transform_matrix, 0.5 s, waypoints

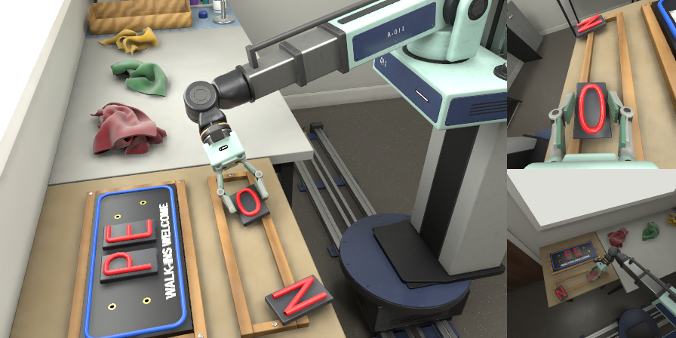R 592 305 828, -26 78 -56, 95 11 -28, 55. Camera 718 991 1398, -16 -80 -58, -98 21 -1
matrix: 0.155 0.954 -0.258 0.592 0.609 0.113 0.785 0.305 0.778 -0.279 -0.564 0.828; gripper: 0.055

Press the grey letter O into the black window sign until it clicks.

matrix: 0.155 0.954 -0.258 0.592 0.610 0.113 0.784 0.304 0.777 -0.278 -0.564 0.880; gripper: 0.042
